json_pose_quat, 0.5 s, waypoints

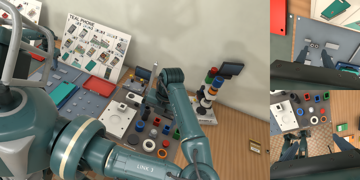R 309 -368 1053, 0 0 -100, 0 -100 0, 110. L 553 340 824, 0 0 -100, 1 -100 0, 44. Base. Camera -194 -404 1675, 68 19 -71, 40 -91 14
{"right": {"position": [0.309, -0.368, 1.053], "rotation": [0.000, -1.000, 0.000, 0.000], "gripper": 0.110}, "left": {"position": [0.553, 0.340, 0.824], "rotation": [0.002, 1.000, 0.007, -0.003], "gripper": 0.044}, "base": [0.000, 0.000, 0.000]}

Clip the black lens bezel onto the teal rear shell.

{"right": {"position": [0.309, -0.367, 1.053]}, "left": {"position": [0.556, 0.343, 0.817], "rotation": [0.000, 1.000, 0.008, 0.000]}}
